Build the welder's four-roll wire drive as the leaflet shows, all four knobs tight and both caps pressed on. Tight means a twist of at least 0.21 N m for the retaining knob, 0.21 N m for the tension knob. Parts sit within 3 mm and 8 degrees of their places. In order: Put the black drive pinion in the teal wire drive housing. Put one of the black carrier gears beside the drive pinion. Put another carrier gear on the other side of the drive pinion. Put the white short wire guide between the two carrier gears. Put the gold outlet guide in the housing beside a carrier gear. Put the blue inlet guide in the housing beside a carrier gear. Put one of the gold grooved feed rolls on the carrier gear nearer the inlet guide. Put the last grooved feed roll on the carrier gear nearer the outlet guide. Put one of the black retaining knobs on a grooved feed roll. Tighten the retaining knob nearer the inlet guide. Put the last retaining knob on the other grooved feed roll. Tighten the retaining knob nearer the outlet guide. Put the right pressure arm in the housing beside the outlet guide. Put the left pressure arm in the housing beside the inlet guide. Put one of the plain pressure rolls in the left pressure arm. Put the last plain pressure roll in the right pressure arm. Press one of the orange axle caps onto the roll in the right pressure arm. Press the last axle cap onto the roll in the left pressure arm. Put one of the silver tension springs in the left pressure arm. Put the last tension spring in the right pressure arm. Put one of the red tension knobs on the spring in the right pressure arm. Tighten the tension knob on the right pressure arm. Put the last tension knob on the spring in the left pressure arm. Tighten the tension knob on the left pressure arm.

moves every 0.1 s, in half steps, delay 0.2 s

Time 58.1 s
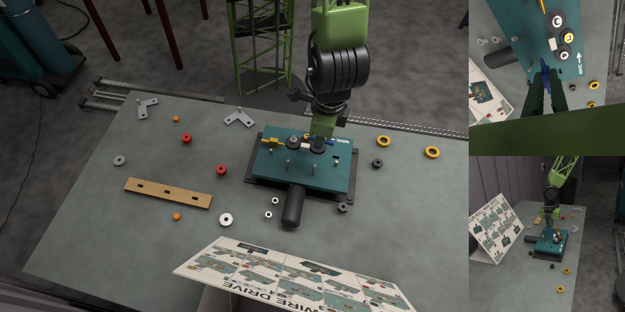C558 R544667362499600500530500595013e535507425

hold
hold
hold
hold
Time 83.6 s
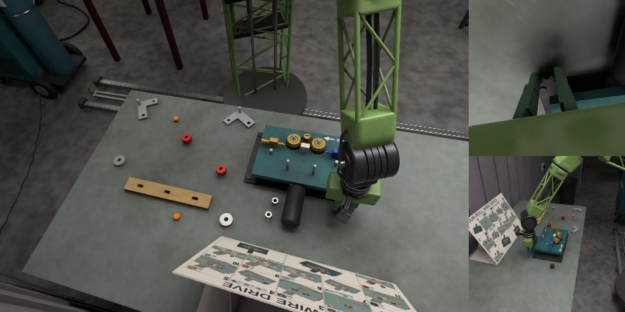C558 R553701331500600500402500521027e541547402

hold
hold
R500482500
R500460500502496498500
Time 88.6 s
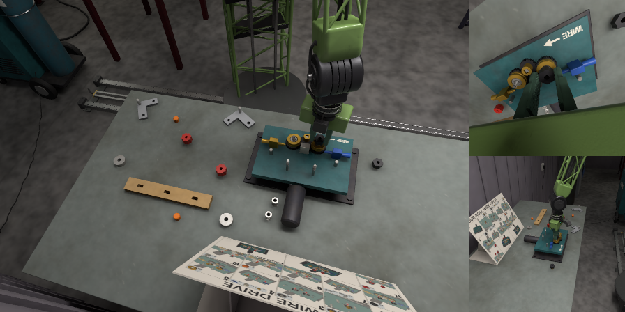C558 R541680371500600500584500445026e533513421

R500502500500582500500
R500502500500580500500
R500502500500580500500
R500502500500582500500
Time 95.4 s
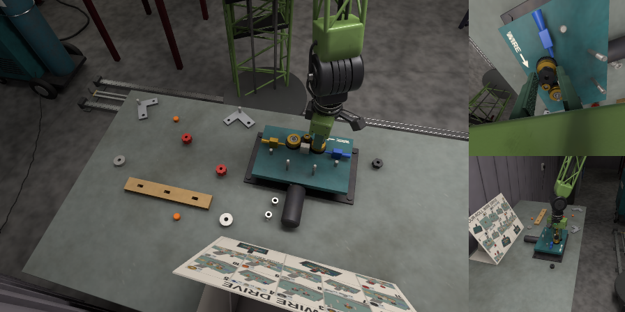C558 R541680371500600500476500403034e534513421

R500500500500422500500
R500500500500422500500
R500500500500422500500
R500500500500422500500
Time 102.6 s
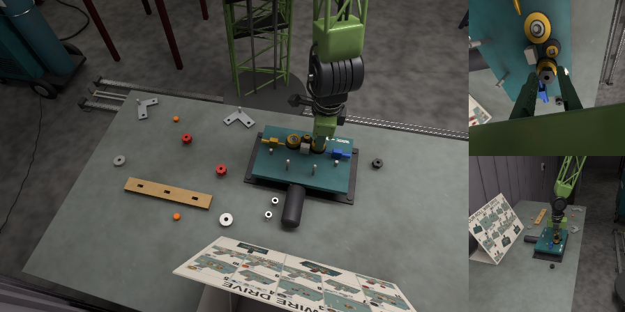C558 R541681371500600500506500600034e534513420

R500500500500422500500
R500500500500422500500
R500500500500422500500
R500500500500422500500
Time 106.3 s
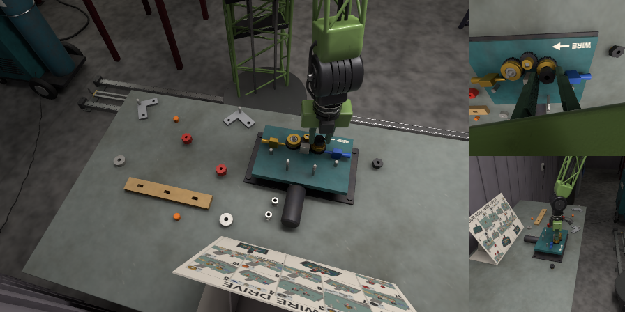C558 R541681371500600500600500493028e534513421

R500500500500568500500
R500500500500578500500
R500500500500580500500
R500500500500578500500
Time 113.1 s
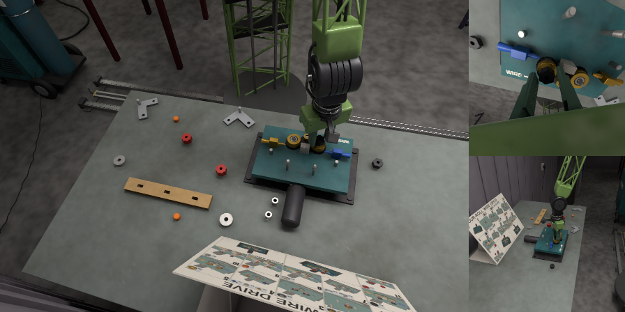C558 R541681371500600500404500472034e533513420

R500500500500504502500
R500500500500510502500
R500498500500522500500
R500498500500546500500
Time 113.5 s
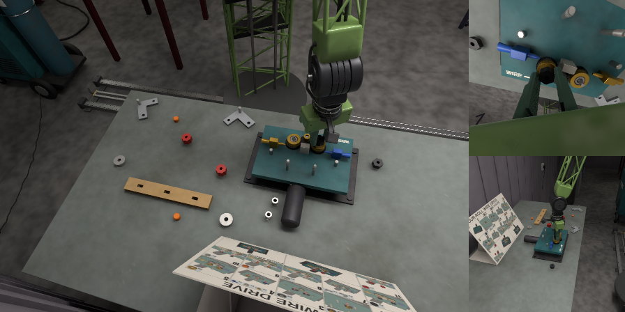C558 R541681371500600500403500474027e534513420

R500498500500568500500
R500498500500576500500
R500498500500578500500
R500498500500578500500
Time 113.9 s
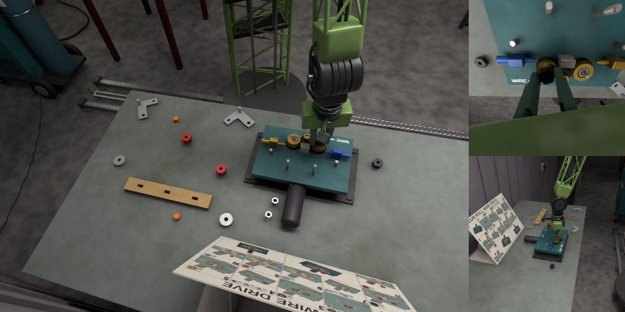C558 R541681371500600500401500514027e534513420

R500498500500578500500
R500498500500578500500
R500498500500578500500
R500498500500578500500
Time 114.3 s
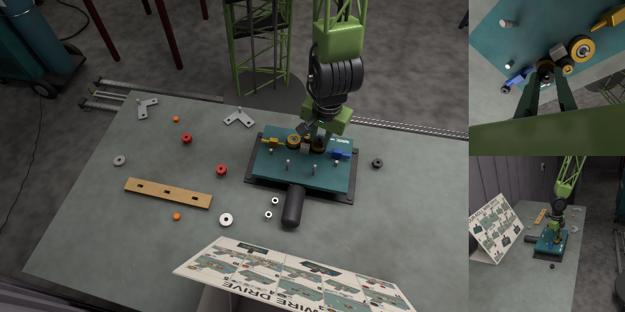C558 R541681371500600500427500568027e534514420

R500498500500578500500
R500498500500578500500
R500498500500580500500
R500498500500580500500
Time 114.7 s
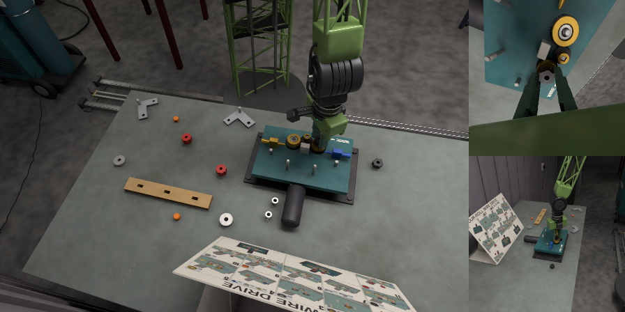C558 R541681371500600500478500597027e534514420

R500498500500580500500
R500498500500582500500
R500500500500576500500
R500500500500548500500
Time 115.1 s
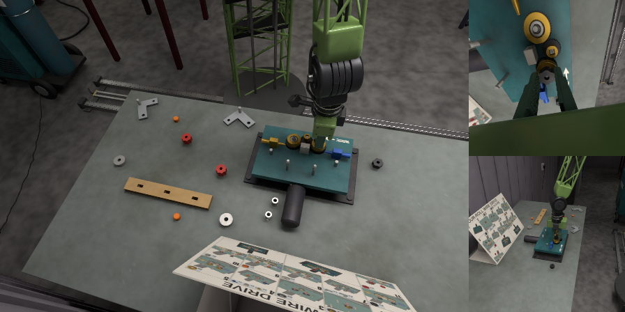C558 R541681371500600500536500593027e534514420

hold
hold
hold
R500500500500502500510
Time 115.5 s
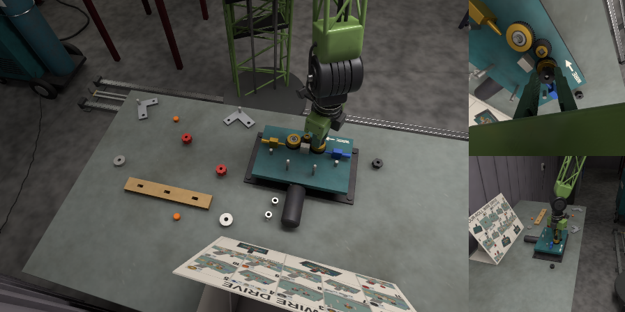C558 R541681371500600500561500579026e534514420

R500498500500502500506
hold
hold
hold
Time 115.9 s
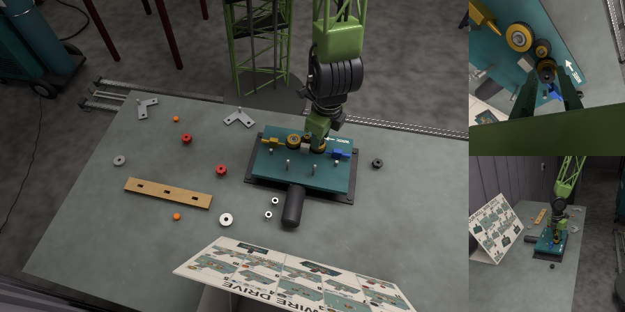C558 R541681371500600500562500579032e534513420

hold
R500498500
R500496500
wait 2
R500500500
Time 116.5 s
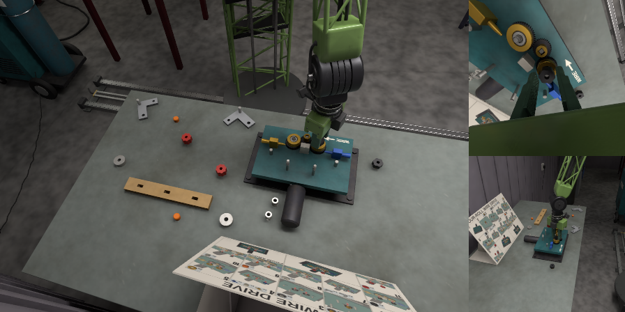C558 R541680371500600500562500579032e534513421

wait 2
R500488500500500500508
R504476499500494500500
R527470496500470500500
R552474489500446500500
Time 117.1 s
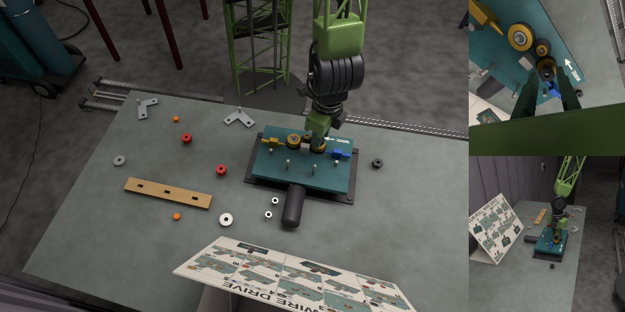C558 R541677371500600500560500580040e534511422

R562484487500432500500
R558492488500424500500
R552496489500422500500
R550498491500422500500
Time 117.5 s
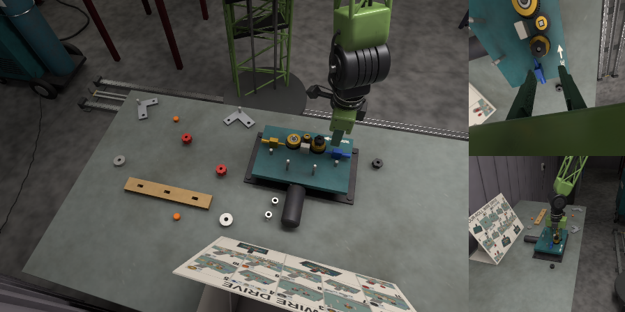C558 R553673368500600500515500599040e542510424

R546500492500422500500
R544502490500422500500
R544506490500422500500
R544508490500422500500
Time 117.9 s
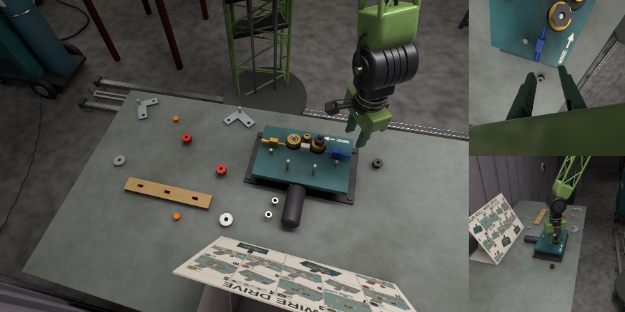C558 R564673366500600500455500590040e549512425

R544512490500422500500
R541516494500422500500
R537526493500424498500
R535532493500424498500
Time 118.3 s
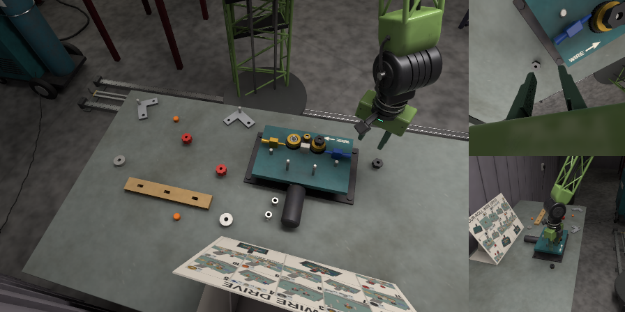C558 R574676364499600500412500548040e556515424

R531540492500426500500
R525544495500432500500
R515546496500444500500
R508542497500456500500
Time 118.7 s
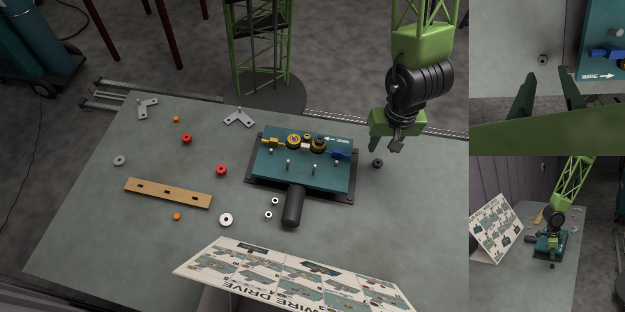C558 R581685363500600500400500493040e561523420

R506534501500470500500
R502526500500482500500
R500514500500492500500
R500504500
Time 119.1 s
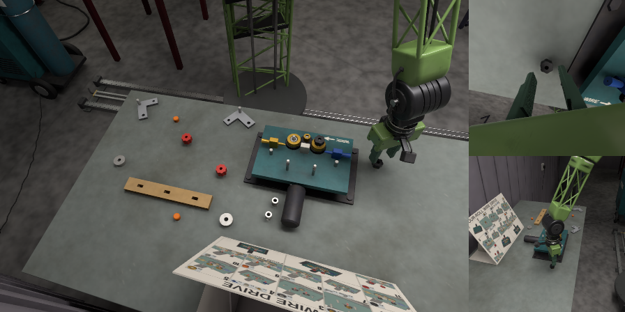C558 R582692363500600500405500468040e563529417

hold
hold
R500514500
R500528500
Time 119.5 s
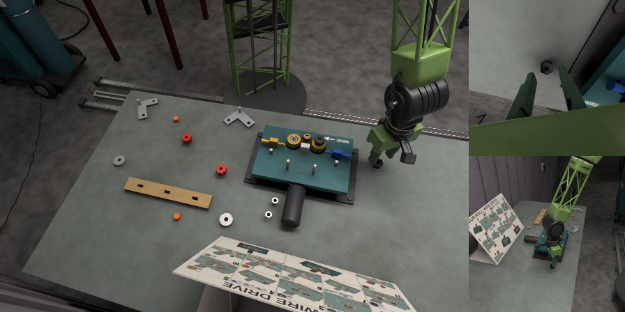C558 R582693363500600500405500468040e563530417

R502534498
R500532500
R500522500
R500508500
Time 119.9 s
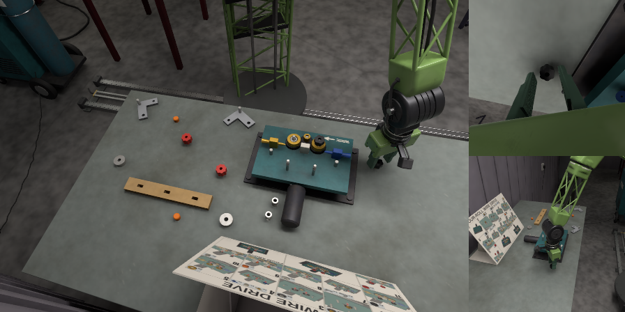C558 R582700363500600500405500468040e564535414

hold
hold
R500500500498500500475
R500500500
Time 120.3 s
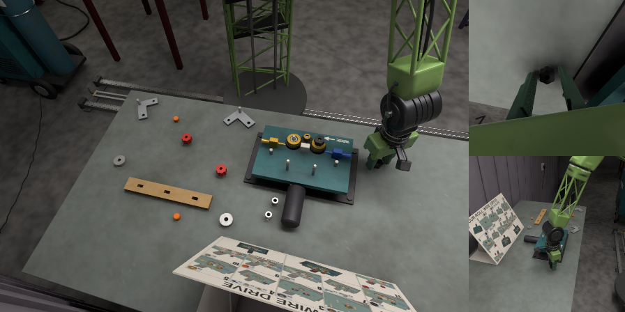C558 R582701363500600500405500468040e564536414

hold
hold
hold
hold
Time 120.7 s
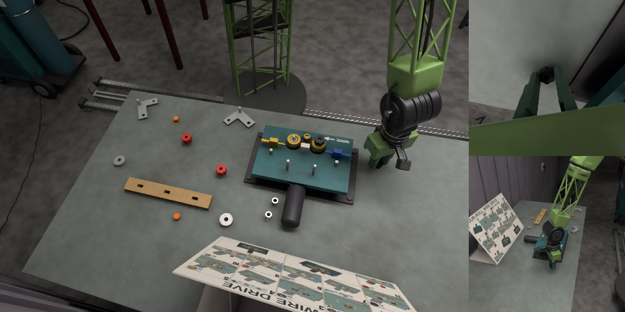C558 R582701363500600500405500468027e564535414

hold
hold
R498472500500484498500
R496442501500468498500
R487420504500448500500
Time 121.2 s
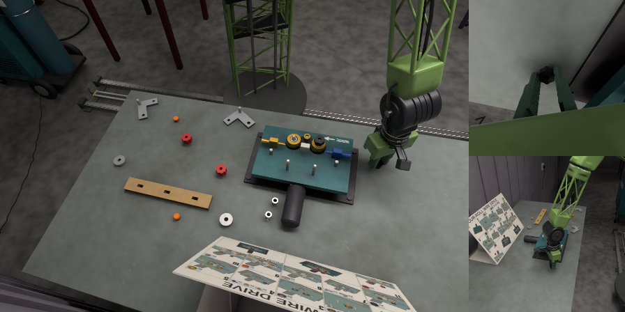C558 R582700363500600500406500466026e564533415

R477416505500432502500
R467422507502426500500
R460434509502426500500
R454452510500426500500
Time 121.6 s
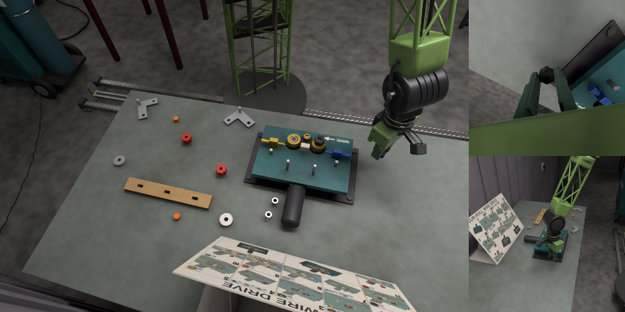C558 R578682363500600499429500429026e558519422

R450464511500428500500
R446474513500430502500
R444484512500430502500
R444490512500428500500
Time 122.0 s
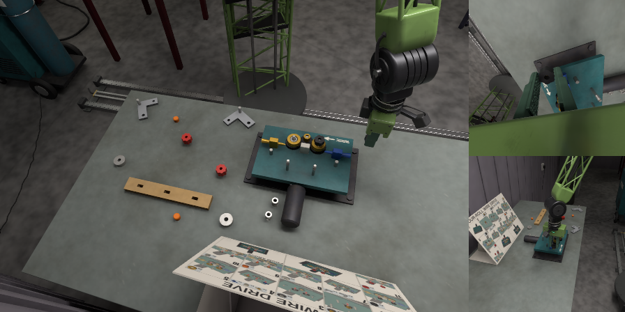C558 R568672366501600500479500402026e550511426

R440496512500428500500
R440498512500430500500
R439500516500430502500
R438500513500430502500
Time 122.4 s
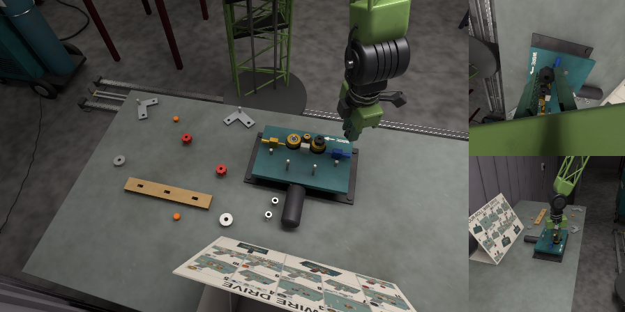C558 R554670369501600500533499406026e541507426

R435502515500432500500
R431504517500434500500
R427506516500438500500
R431508515500446500500
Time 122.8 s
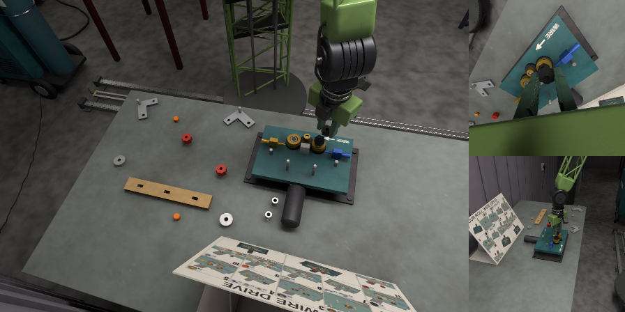C558 R540671372501600499577499436026e531505426

R440512514500458502500
R460516511500474502500
R479516503500486500500
R492508501
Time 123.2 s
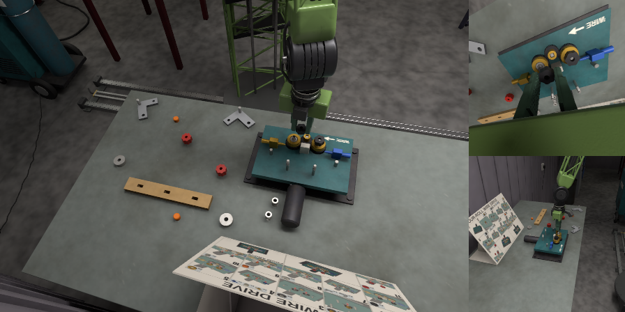C558 R526673375500600499595500468026e522506425

hold
hold
hold
R500510500
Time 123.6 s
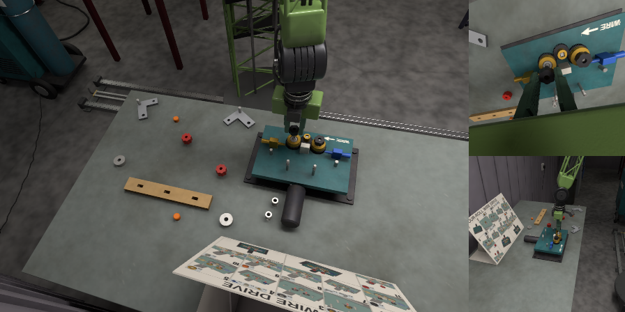C558 R524674376500600499596499472026e521506424

R500518500502500500500
R500518498
R502512498
R502514500
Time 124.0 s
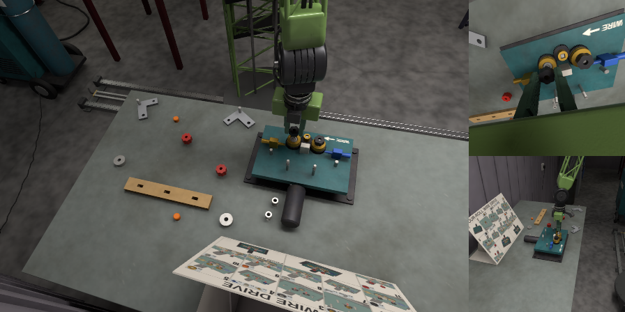C558 R524677375500600500596500472026e521509423

R500518500
R500512500
R500504500
hold
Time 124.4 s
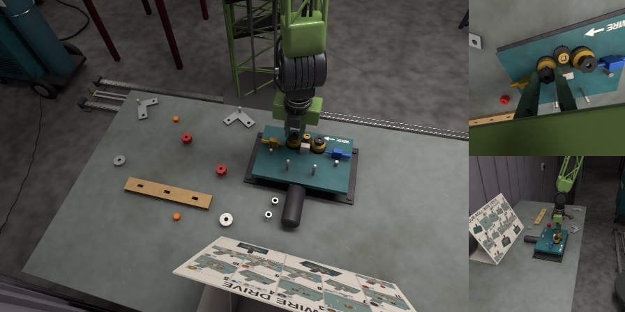C558 R524680375500600500596500472026e522511421

hold
R500504500500522500500
R500504500500546500500
R500504500500564500500
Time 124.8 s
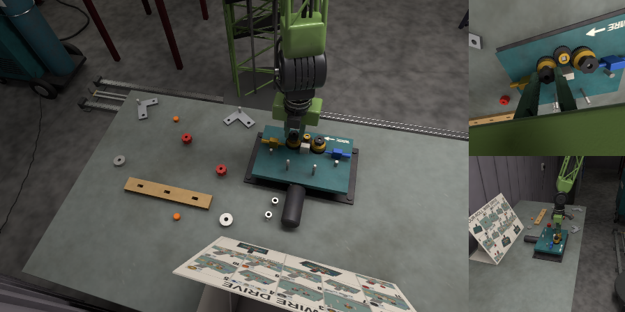C558 R524680375500600500595500470026e522511421

R500504500500576500500
R500504500500580500500
R500502500500580500500
R500502500500580500500
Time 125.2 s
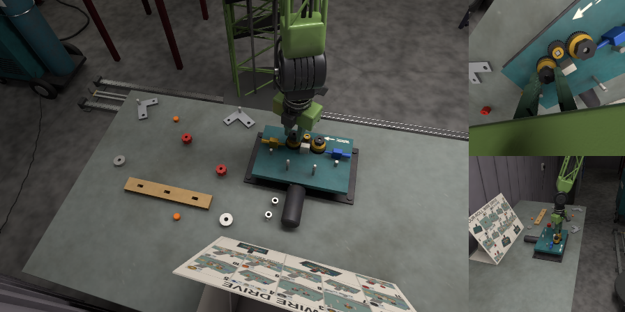C558 R524680375500600500568500427026e522511421

R500502500500582500500
R500502500500582500500
R500502500500580500500
R500502500500580500500
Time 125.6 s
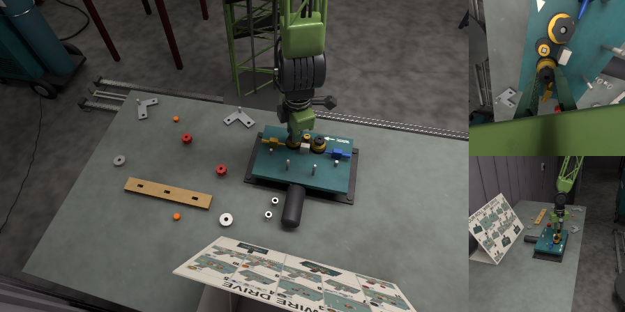C558 R524680375500600500513500401026e521511421

R500502500500580500500
R500502500500580500500
R500502500500582500500
R500502500500582500500
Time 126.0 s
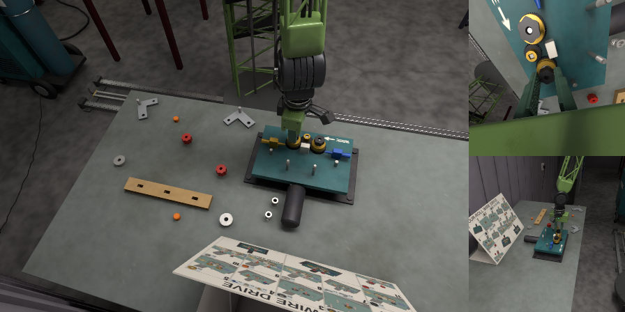C558 R524680375500600500453500412026e521511421

R500502500500580500500
R500502500502580500500
R500502500502580500500
R500502500500580500500
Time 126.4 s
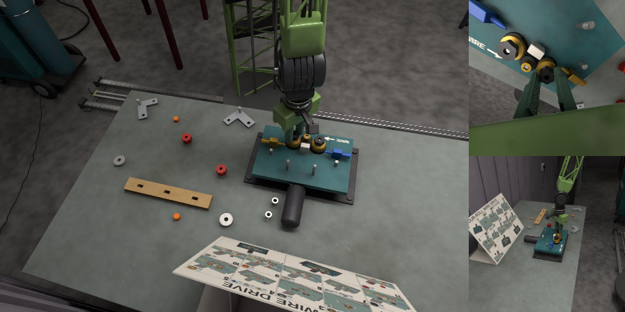C558 R524680376500600500410500456026e522511421

R500502500500580500500
R500502500500580500500
R500502500500580500500
R500502500500580500500
